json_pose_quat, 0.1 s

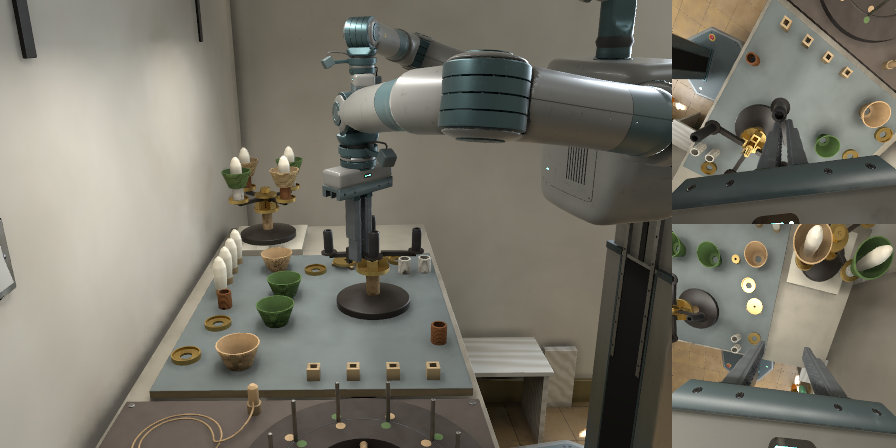R 461 -371 293, 0 1 -100, -11 -99 -1, 70. L 562 54 168, 0 -2 -100, 85 53 -1, 9. Base. Camera 760 1056 564, -15 -94 -31, -99 16 -3
{"right": {"position": [0.461, -0.371, 0.293], "rotation": [0.003, -0.998, 0.057, 0.000], "gripper": 0.070}, "left": {"position": [0.562, 0.054, 0.168], "rotation": [0.006, 0.487, 0.873, -0.006], "gripper": 0.009}, "base": [0.000, 0.000, 0.000]}

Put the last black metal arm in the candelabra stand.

{"left": {"position": [0.554, 0.046, 0.173], "rotation": [0.005, 0.554, 0.833, -0.007], "gripper": 0.000}}
